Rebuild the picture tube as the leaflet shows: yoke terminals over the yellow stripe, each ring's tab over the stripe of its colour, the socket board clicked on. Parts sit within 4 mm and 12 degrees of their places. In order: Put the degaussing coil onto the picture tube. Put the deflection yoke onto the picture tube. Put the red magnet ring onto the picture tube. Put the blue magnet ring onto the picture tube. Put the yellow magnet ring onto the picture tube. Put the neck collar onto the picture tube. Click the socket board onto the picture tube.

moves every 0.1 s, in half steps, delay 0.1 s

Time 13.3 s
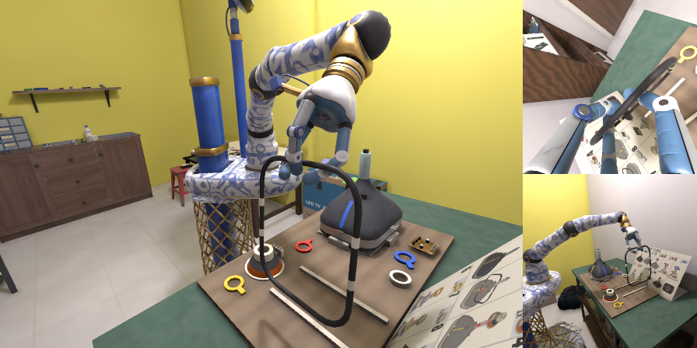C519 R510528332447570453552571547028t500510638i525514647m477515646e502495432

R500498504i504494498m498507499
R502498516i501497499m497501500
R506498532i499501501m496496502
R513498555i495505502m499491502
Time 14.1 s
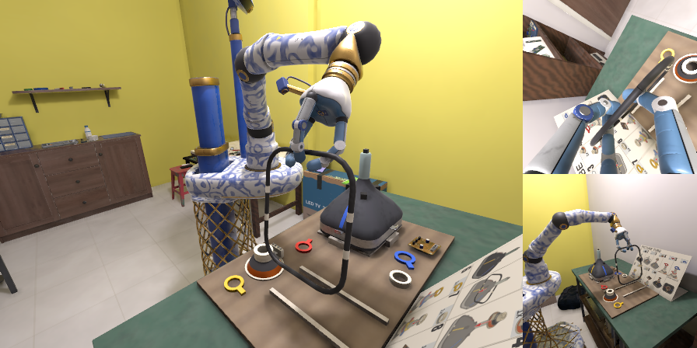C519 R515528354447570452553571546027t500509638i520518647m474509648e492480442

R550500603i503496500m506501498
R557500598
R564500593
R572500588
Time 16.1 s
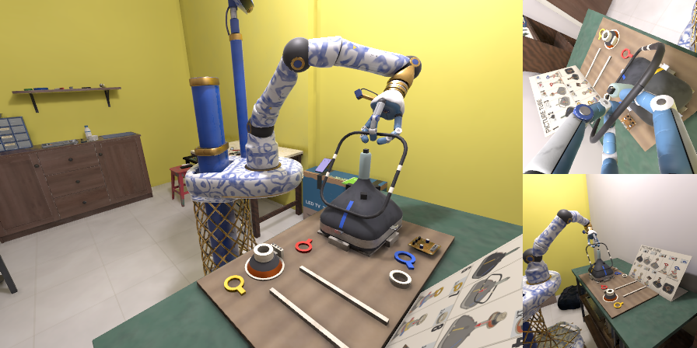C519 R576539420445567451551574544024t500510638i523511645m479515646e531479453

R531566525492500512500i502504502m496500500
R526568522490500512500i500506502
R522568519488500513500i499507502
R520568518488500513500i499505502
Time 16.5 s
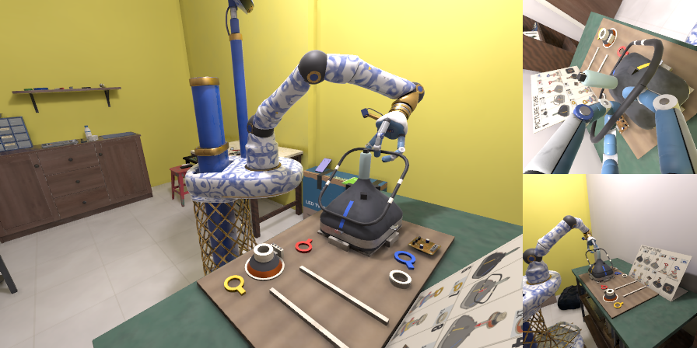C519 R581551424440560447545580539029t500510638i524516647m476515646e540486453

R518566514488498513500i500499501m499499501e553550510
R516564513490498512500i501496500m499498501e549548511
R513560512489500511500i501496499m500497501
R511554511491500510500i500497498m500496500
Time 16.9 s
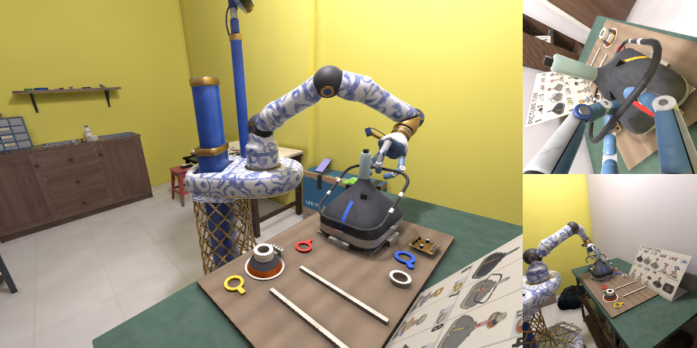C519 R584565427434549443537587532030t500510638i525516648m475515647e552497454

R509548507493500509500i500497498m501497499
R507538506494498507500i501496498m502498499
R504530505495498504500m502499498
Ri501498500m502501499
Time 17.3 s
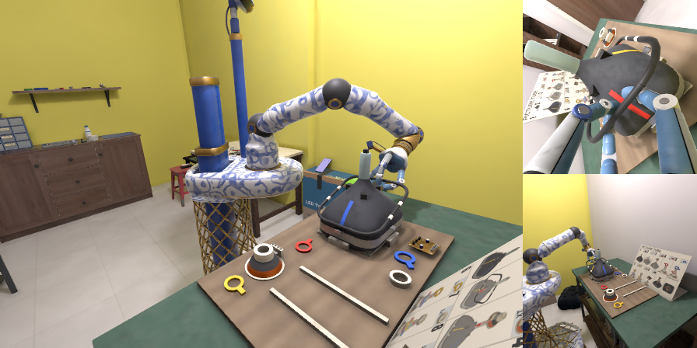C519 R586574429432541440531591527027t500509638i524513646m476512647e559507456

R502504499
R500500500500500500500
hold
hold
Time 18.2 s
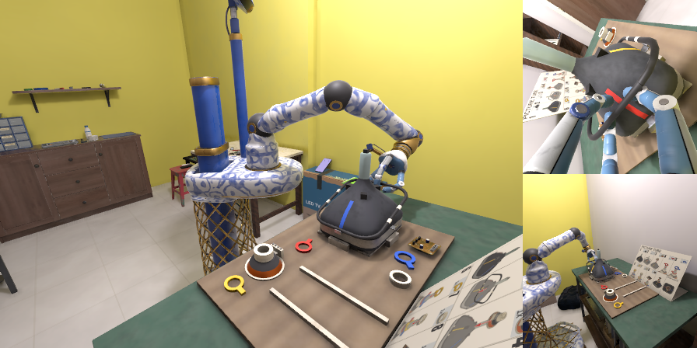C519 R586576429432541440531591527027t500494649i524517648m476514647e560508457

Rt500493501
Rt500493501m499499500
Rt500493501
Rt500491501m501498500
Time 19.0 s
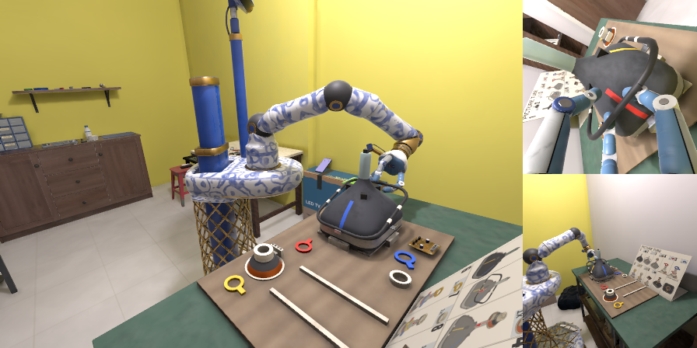C519 R586576429432541440531591527037t500477651i524515647m476513647e560508457

R503506501t500499496i500499500m500501500
R505514502
R508520505m497502500
R510522509m498501500e516516513
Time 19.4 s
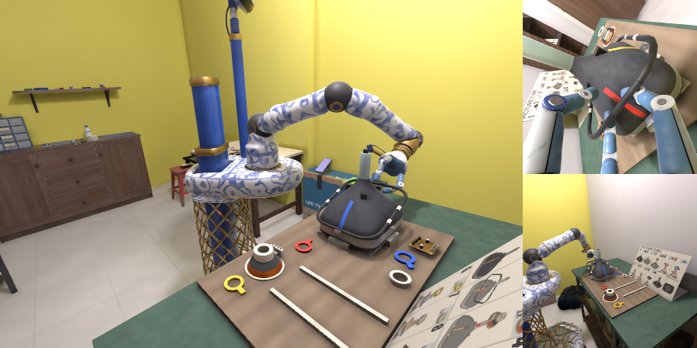C519 R586577429431541440531591527037t500473647i523514647m478513647e560510457

R513524512i501500500
R513526512
R513528512
R513528512
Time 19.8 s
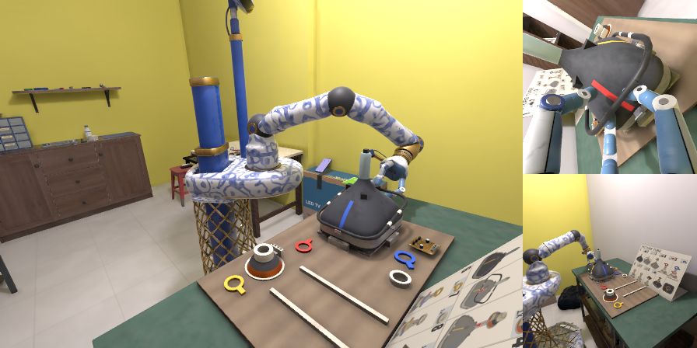C519 R589583431431541440531591527040t500472647i524515647m476514647e564515460

R513528512
R510528509
R509526507
R507524506503500497500i500499500
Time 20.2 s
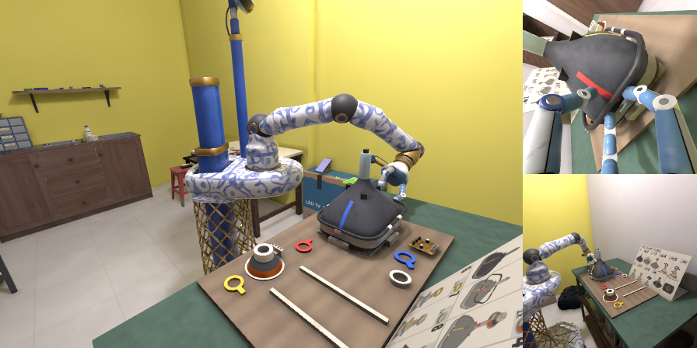C519 R591588434431541440531591527041t500472647i525515647m476515647e566519461

R506522504504500494500
R506520504505500492500
R507520506507500491500
R507520506509500490500
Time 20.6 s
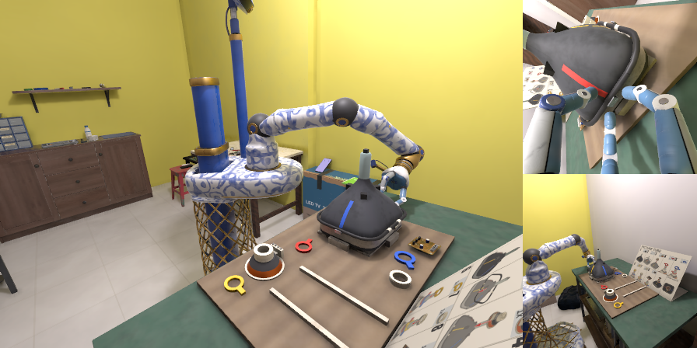C519 R593594435433545441535589529040t500472647i525514647m476515647e567522461

R506518504
R505514502503498497500
R503508503
hold
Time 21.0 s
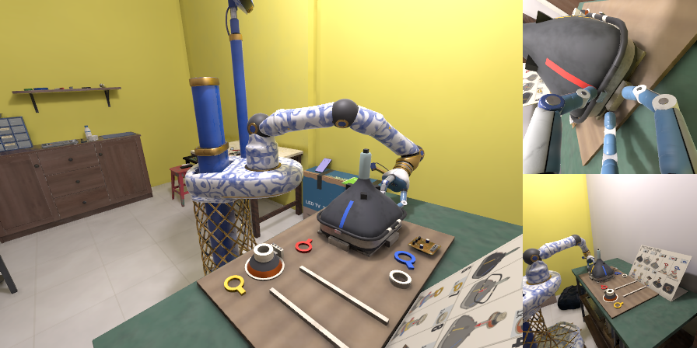C519 R594597436435550443538587533042t500470647i525514647m476515647e567523461

R503494503502500499500t500503499
R506484504503500497500t500504499
R509474507505500492500t500505499
R511468511509500490500t500501500
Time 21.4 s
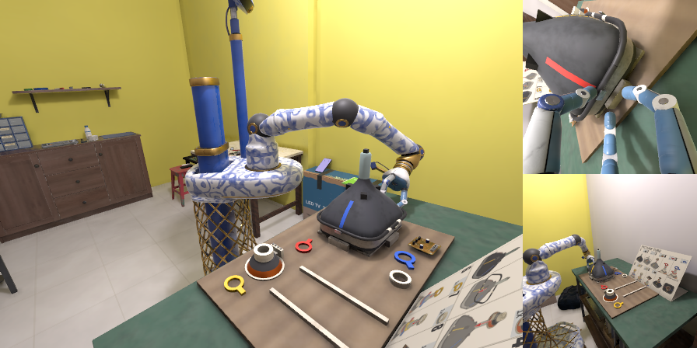C519 R595595437436552443539586534040t500472646i525514647m476515647e566520460

R511472511509500490500
R509480507508502493500
Rt500499500
hold
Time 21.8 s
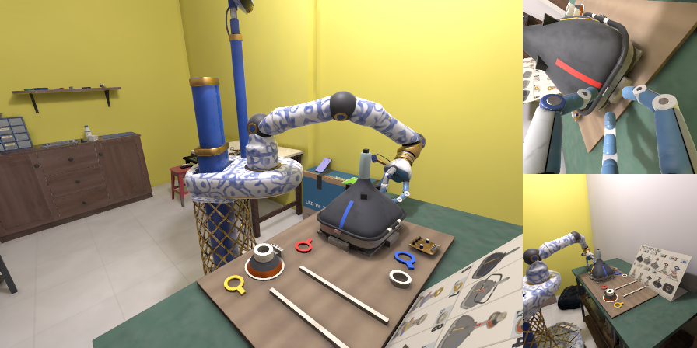C519 R598590439439559447544581539040t500473647i525514647m476515647e564516460

hold
R498484501t500495500i504503500m495502500
R498464501t500489500i509506500m491505500
R497440499501504497500m491505500
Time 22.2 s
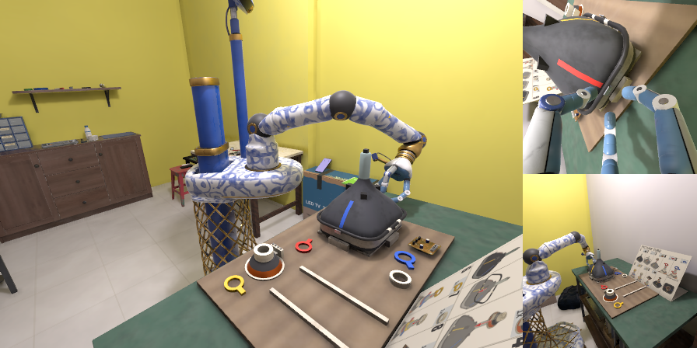C519 R597589439439559447544581539042t500471647i525514647m475515647e564516459

R497422497503508497500
R492406495505512496500e476444499
R489396494506518493500e473440502
R483390489507526491500e471436507
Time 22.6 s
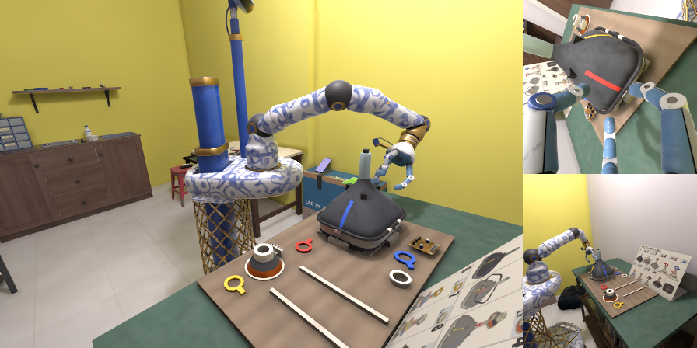C519 R596571438438562452549579538062t500461647i533520647m466520647e559503459

R480390486508532488500e470432516
R471392481507536485500e467428521
R465396477506540483500e464432522
R454400470506542483500e460438518
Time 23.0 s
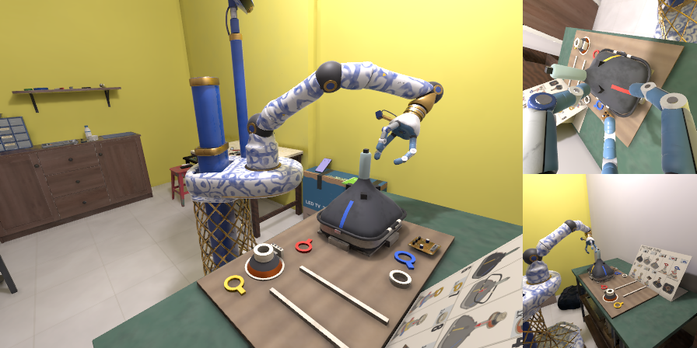C519 R591549435435570471564571528062t500461647i534520647m466520647e551488463

R444408466505542481500e449442507
R431420460505542479500e435448493
R423430455503542480500
R415446447502542482500
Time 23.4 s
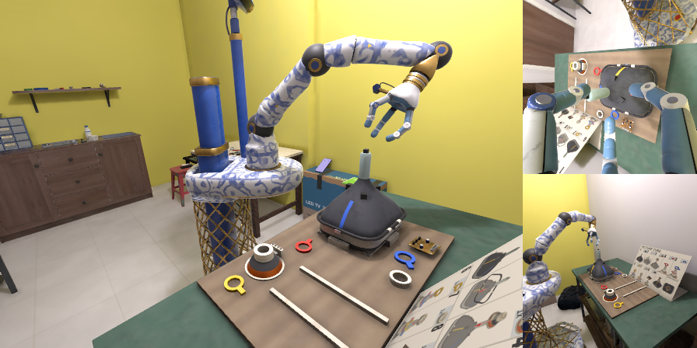C519 R579531428441580493580560509062t500461647i534520647m466520647e539477462

R410464444500542483500e414474465
R403482443499544481500e403480458
R400498440497544482500e397486460
R402512441495542481500e401488471
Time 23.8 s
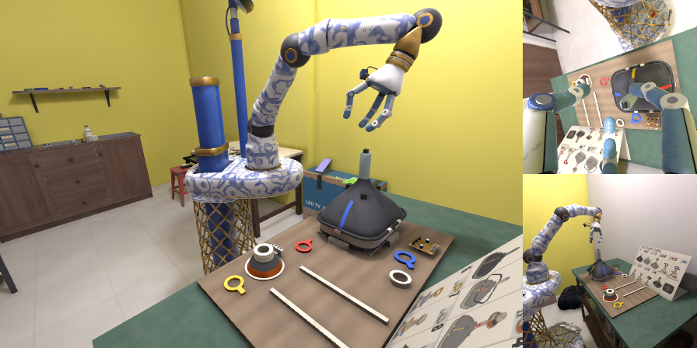C519 R560525417453588510586548482062t500461647i534520647m466520647e519472454

R404524445493542481500e405490481
R405534447493542481500e410494488
R409542447491542482500e416496494
R412548448490542485500e419500495
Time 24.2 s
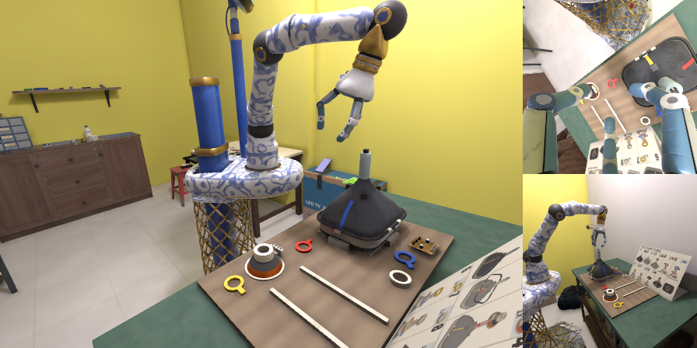C519 R541531406470594517582535454062t500461647i534520647m466520647e500470451

R412554450488542485500e423502500
R416560453486542486500e423506500
R419564456484542487500e425510501
R423568457482540487500
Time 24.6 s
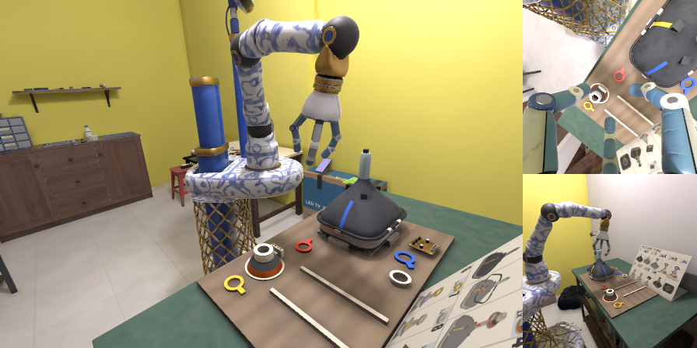C519 R524543395485598516567522429062t500461647i534520647m466520647e484472451

R426572458482540487500
R429574461483538489500
R430578463485534493500e445524495
R435582465487528494500
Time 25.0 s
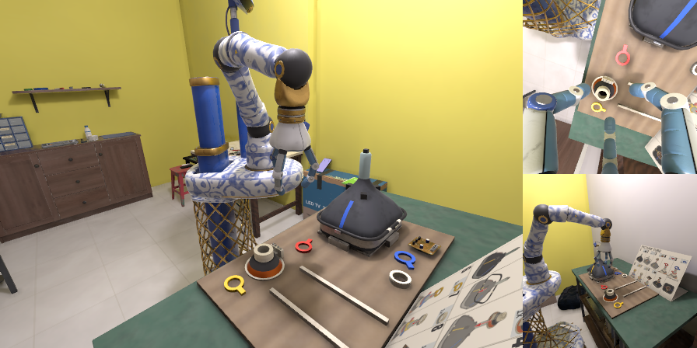C519 R509558386497600507545508411062t500461647i534520647m466520647e473475451

R440586465488522496500
R448586471491516499500e462540480
R459580477494510500500e461546476
R475562486
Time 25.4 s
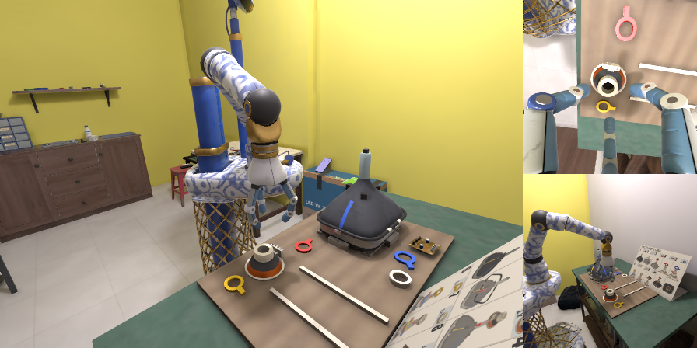C519 R498576379500600501531501405062t500461647i534520647m466520647e464484446

R489540494
R497520499498500501500
hold
hold
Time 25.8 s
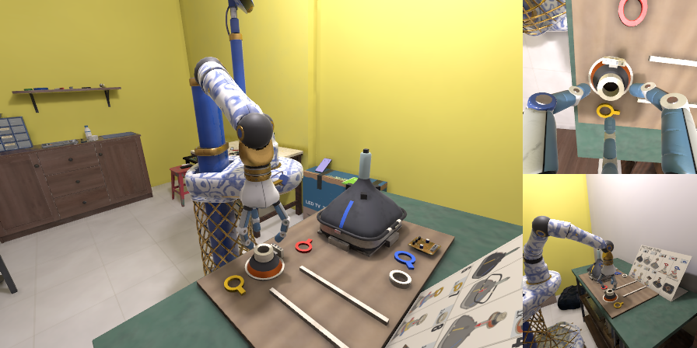C519 R495583378500600500530500405062t500461647i534520647m466520647e462487444

R500498500500500500500
R500500500
R503510501
R504524500
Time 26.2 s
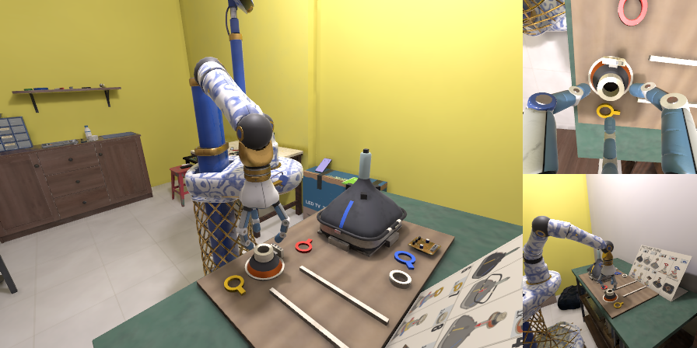C519 R495584378500600500530500405062t500461647i534520647m466520647e462487444

R504538500e492524486
R503544501e485534484
R500538500e487528488
R500524500
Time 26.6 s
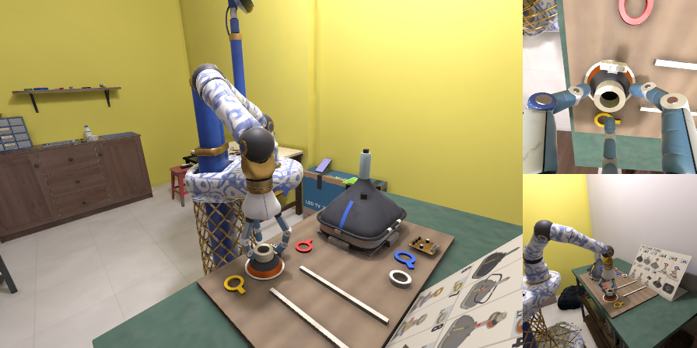C519 R496592378500600500530500405062t500461647i534520647m466520647e460493442

R500512500
hold
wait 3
Rt500503500i497498500m503498500
Rt500505500i495497500m505497500
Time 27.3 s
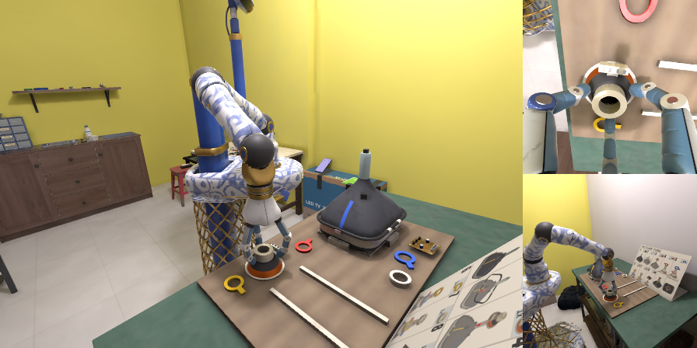C519 R496594378500600500530500405062t500461647i534520647m466520647e460493441

hold
Rt500505500i495497500m505497500
Rt500505500i495497500m505497500
Rt500505500i495497500m505497500
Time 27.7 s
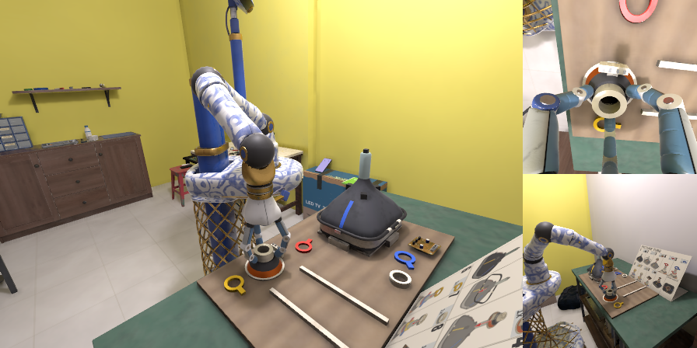C519 R496594378500600500530500405051t500466646i529517647m471517647e460493441

Rt500505500i495497500m505497500
Rt500501500i499499500m502499500
Rt500508497i489493495m512493495
Rt500517493i479488489m522487489
R500498500t500522490i472484484m528484484
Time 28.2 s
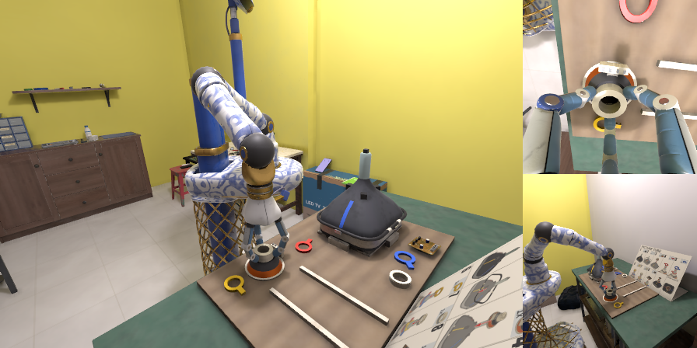C519 R496594378500600500530500405042t500471646i525514646m475514647e460494441

R501488502i473485485
R501476502i474485486
R503456503
R508436503500498500500
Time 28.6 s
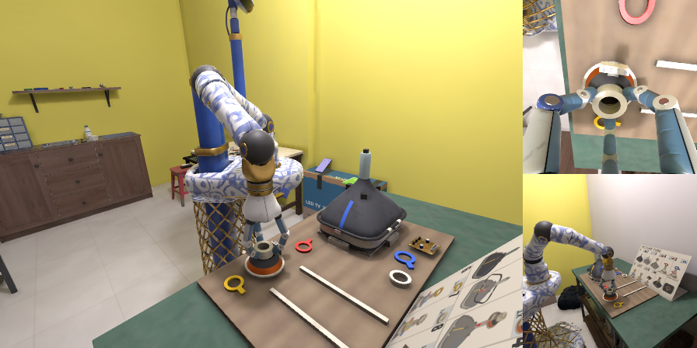C519 R496589378500600500530500405040t500472646i524514646m476514646e460491443

R520414507500488500500
R531402514502478499500
R545398521502464499500
R552402525502454499500
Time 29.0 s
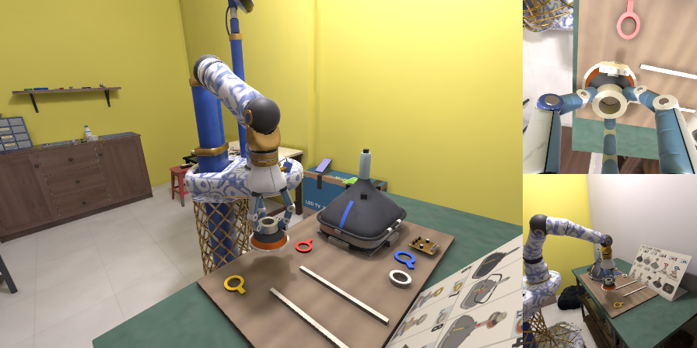C519 R502571381500600500544500410040t500472646i524514646m476514646e462483448

R558404529500446500500
R563408531502444499500
R570414533502442499500
R575418533502440499500
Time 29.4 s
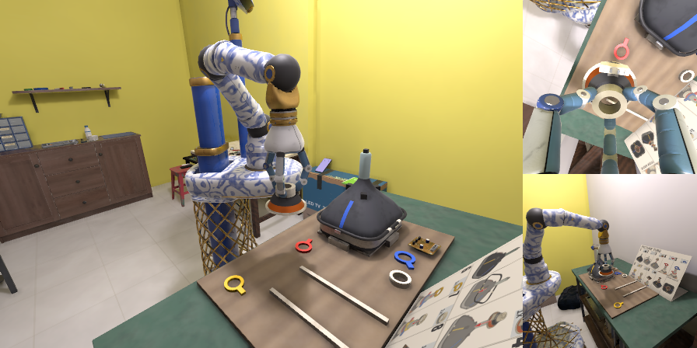C519 R515552387500600500575500434040t500472646i524514646m476514646e466477452

R578422536502440499500
R580426540502442499500
R584432541502442499500
R586436540500444500500
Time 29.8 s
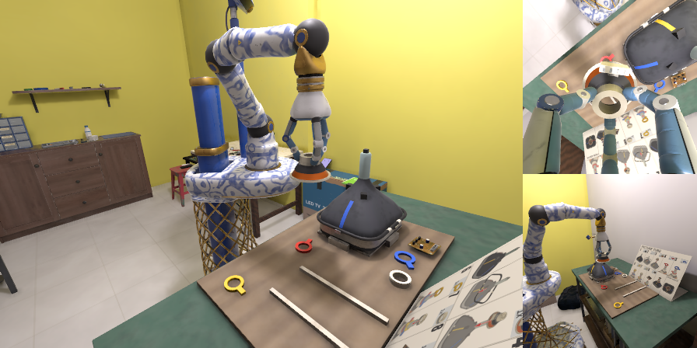C519 R529538394500600500594500466040t500472646i524514646m476514646e471475452

R589442541500444500500
R592448544502444499500
R594458545502446499500
R595470547500452500500
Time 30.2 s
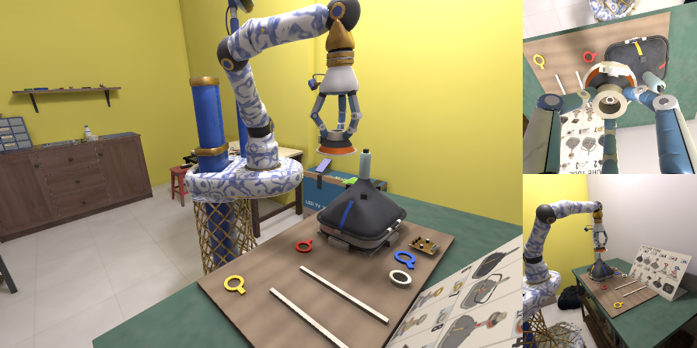C519 R550526405500600500599500511040t500472646i524514646m476514646e483473449

R593486546500464500500
R583500539499476498500
R559510526
R534512517502496499500
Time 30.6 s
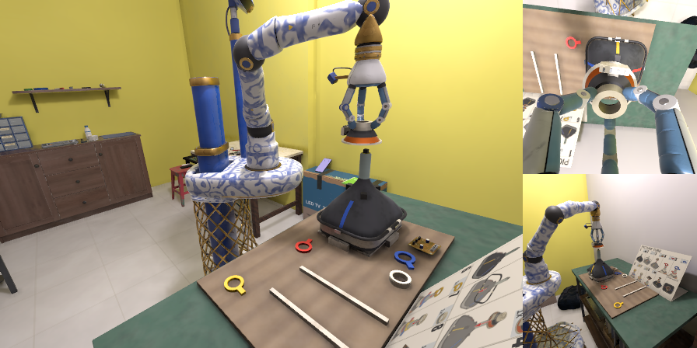C519 R567525413500600499595500530040t500472646i524514646m476514646e493475447

R514508509
hold
R500498500499500498500
hold
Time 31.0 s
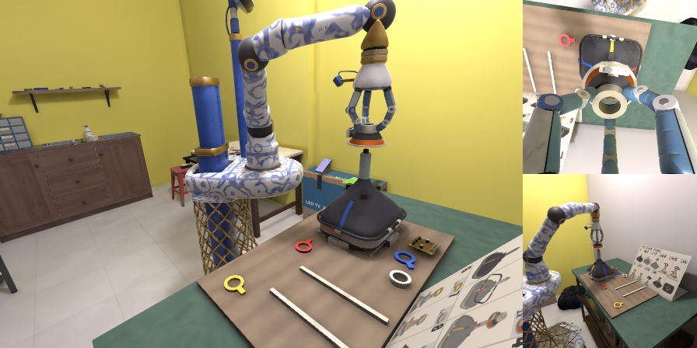C519 R569527414500600500595500531040t500472646i524514646m476514646e495475446

hold
R502508499500498500500
R502522499498494501500
R501540497
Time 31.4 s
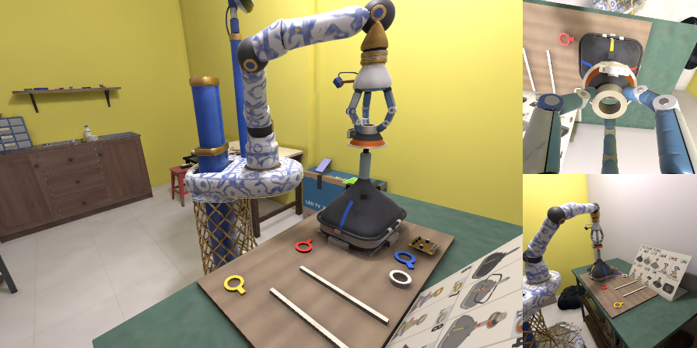C519 R569529414500600500595500533040t500472646i524514646m476514646e494476445

R499550498
R500548500
R500542500
R500536500
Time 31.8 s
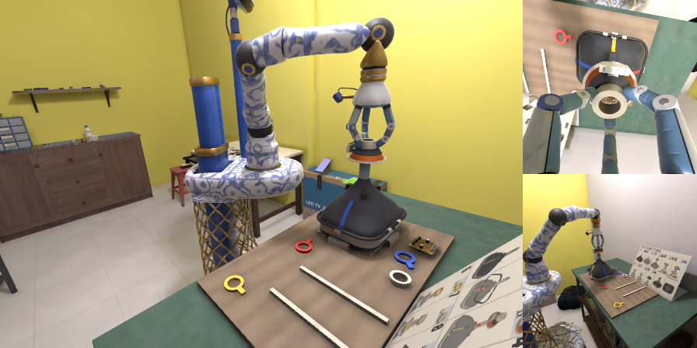C519 R569539414500600499594500533040t500472646i524514646m476514646e493478443

R500534500
R500536500
R502544499
R502548499
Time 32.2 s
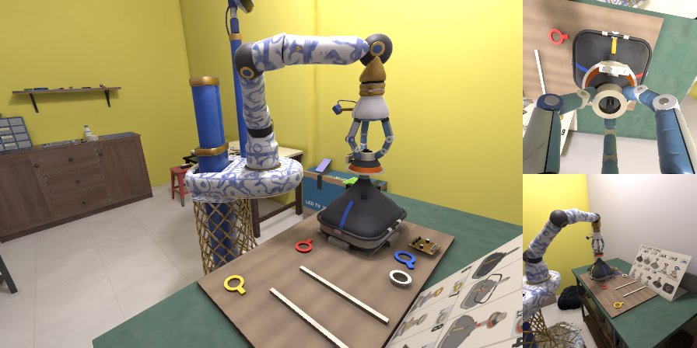C519 R569548414500600499594500533040t500471646i524514646m476514646e492480441

R502550499
R499544498
R499536498
R500524500
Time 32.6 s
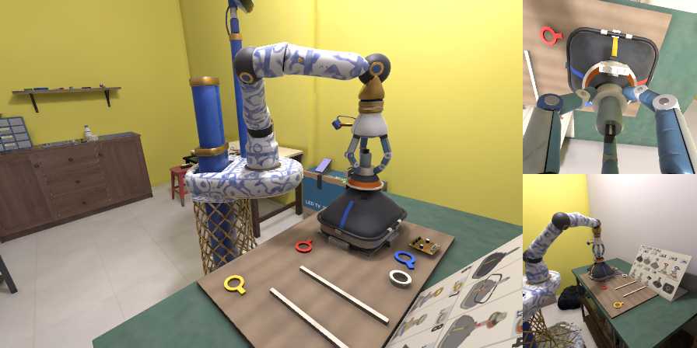C519 R569557414500600499594500533040t500471646i524514646m476514646e492483439

R502514499
hold
R499502498
hold
hold
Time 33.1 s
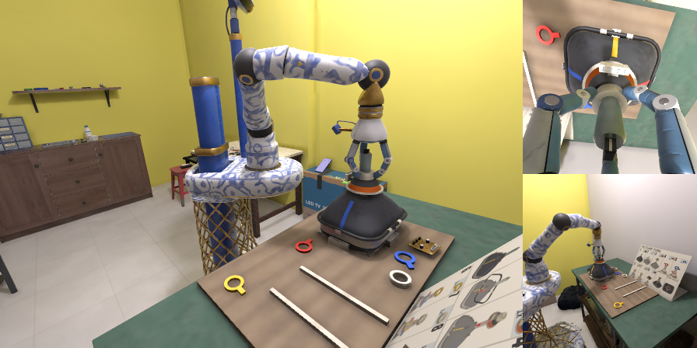C519 R569559414501600499594500533040t500471646i524514646m476514646e492484438

R500504500t500515495i482489491m518489491
Rt500501502i492496500m507495500
Rt500475506i514508505m485508505
Rt500457504i535521504m464520504
Rt500456500i539523501m461523501
Rt500469495i531518497m470518497
R500498500t500488496i519511495m481511495
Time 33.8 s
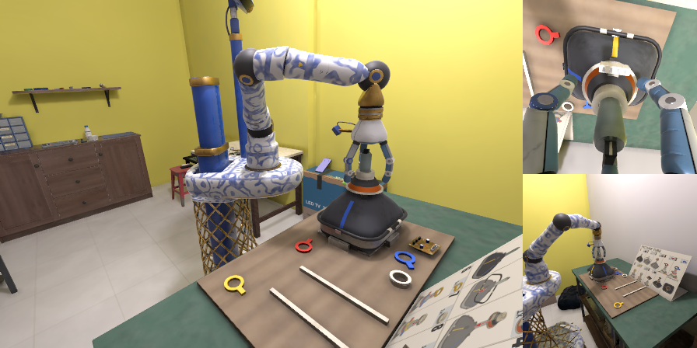C519 R569560414500600499594500533120t500428650i557533651m442533651e492484438

Rt500493497m490506496
hold
Rm498501499
Rt500502500i500500499m501500500
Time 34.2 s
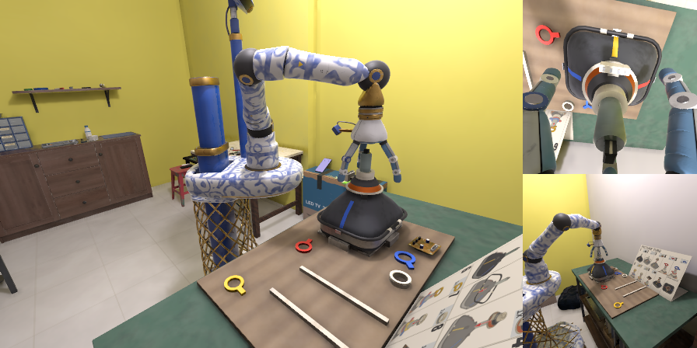C519 R569559414500600499594500533142t500418647i570541647m429541647e492484438

R500492500t500513500i494497500m506496500
R500482500t500513500i490494500m510494500
R500468500t500511500i490494500m510494500
R501454502t500506500i491495500m509495500
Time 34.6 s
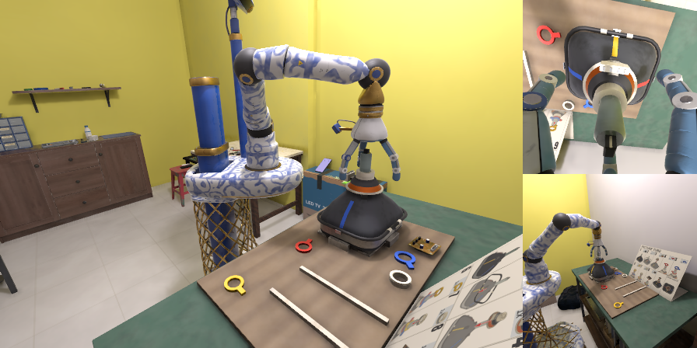C519 R569558414500600499594500533131t500429647i565538647m435537647e492483439

R501432502t500505500i491495500m510495500
R498410501t500504500i491495500m510495500
R488400496500506500500t500505500i491495500m509495500
R473400491500514500500t500506500i491495500m509494500
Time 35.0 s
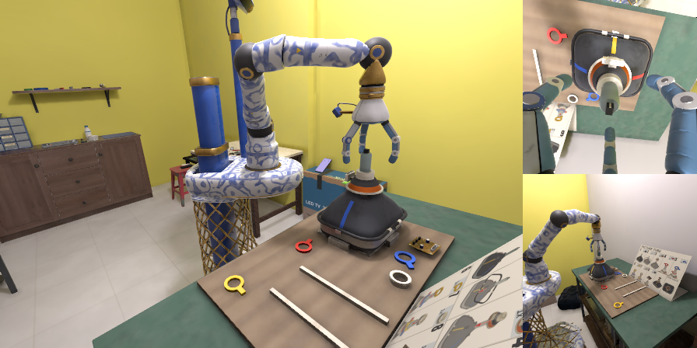C519 R569542413500600499594500533106t500436647i552530647m448530647e492478444

R450412481502526499500t500508500i491494500m509494500
R430428473502536499500t500508500i491494500m510494500
R414454465500546500500t500508500i490494497m510494496
R404478462501552502500t500508499i490494492m510494491
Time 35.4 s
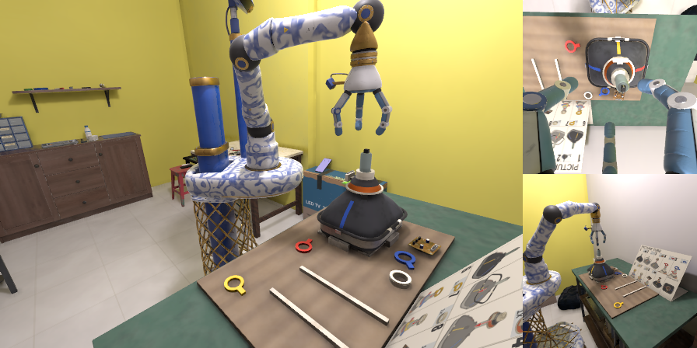C519 R557525409501600499599499513084t500445647i542524647m459523647e485472450

R403508460501554502500t500508500i490494489m508495491
R408532462501554502500t500509497i496498494m504498494
R419556467501556502500t500511493i497498495m503499496
R432574473501556502500t500512489m502499497
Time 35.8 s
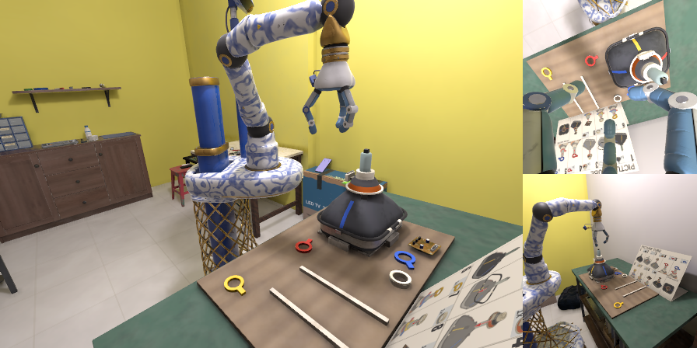C519 R538528401501600499596499474061t500456645i531518637m469518638e476471455

R446590478500554500500t500508497i495497497m505497498
R457598482500554500500t500498502i499500499m500500499
R467602487498554501500t500500499
R477604490498554501500t500503497i498499499m502499499
